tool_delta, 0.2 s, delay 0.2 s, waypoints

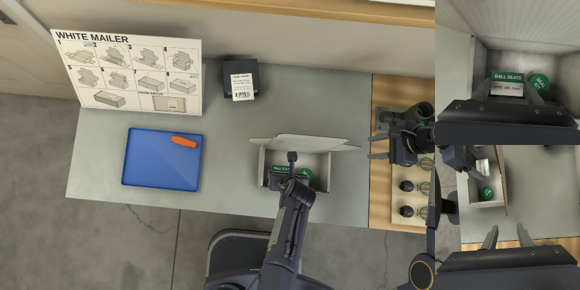R 449 900 130, -35 94 0, 10 3 99, 40. L 210 1024 61, 3 95 30, 100 0 -8, 68. Base. Camera 1078, 0 99 15, 100 0 0

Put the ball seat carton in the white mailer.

R500499501499500501500 L491499529500500500497 B500500500
